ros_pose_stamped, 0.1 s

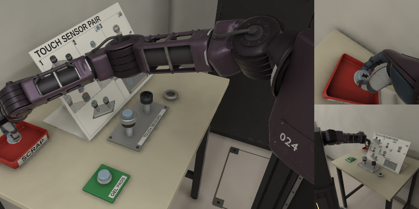R 506 -575 66, 2 -6 -100, 26 -96 6, 21, tips 13 20 104, 20 54 106, 5 55 105, -9 36 47, -18 35 43. Base. Camera 497 113 630, -44 -63 -63, -82 57 0
pose: {position: {x: 0.5058, y: -0.5749, z: 0.0659}, orientation: {x: 0.991, y: 0.130, z: 0.005, w: 0.030}}
gripper: {position: 0.0213}
thumb: {thumb_x: 0.0135, thumb_y: 0.0201, thumb_z: 0.1042}
index: {index_x: 0.0195, index_y: 0.0536, index_z: 0.1061}
middle: {middle_x: 0.0050, middle_y: 0.0545, middle_z: 0.1051}
ring: {ring_x: -0.0088, ring_y: 0.0356, ring_z: 0.0472}
little: {little_x: -0.0182, little_y: 0.0345, little_z: 0.0429}
base: {forward: 0.0000, left: 0.0000, turn_left: 0.000}

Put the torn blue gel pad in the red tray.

pose: {position: {x: 0.5075, y: -0.5766, z: 0.0659}, orientation: {x: 0.991, y: 0.127, z: 0.005, w: 0.035}}
gripper: {position: 0.0063}
thumb: {thumb_x: 0.0158, thumb_y: 0.0418, thumb_z: 0.0973}
index: {index_x: 0.0176, index_y: 0.0401, index_z: 0.1017}
middle: {middle_x: 0.0046, middle_y: 0.0457, middle_z: 0.1021}
ring: {ring_x: -0.0090, ring_y: 0.0358, ring_z: 0.0469}
little: {little_x: -0.0178, little_y: 0.0345, little_z: 0.0428}
